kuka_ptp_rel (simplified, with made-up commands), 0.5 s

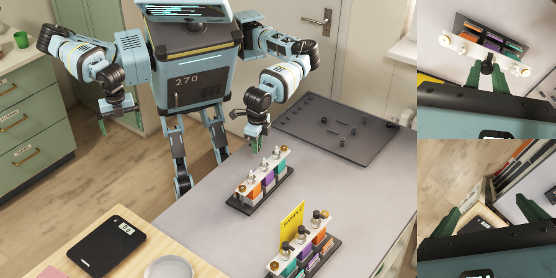R joints 9 125 25 116 122 -80 35, 403 -362 324, 0 0 -100, 0 100 0, 110. L joints 125 20 -98 83 -79 87 -75, 547 82 213, -1 0 -100, -69 73 0, 22. Torso joints 428. Base. Camera 1808 -424 1362, -75 20 -63, 30 95 -6

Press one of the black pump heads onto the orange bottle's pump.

R: PTP_REL {A1 0.03, A2 0.02, A3 0.02, A4 0.04, A5 0.02, A6 0.00, A7 0.05}
L: PTP_REL {A1 -3.88, A2 -10.83, A3 0.29, A4 -18.37, A5 -1.34, A6 -0.14, A7 -16.47}
L: GRIP(0.2)
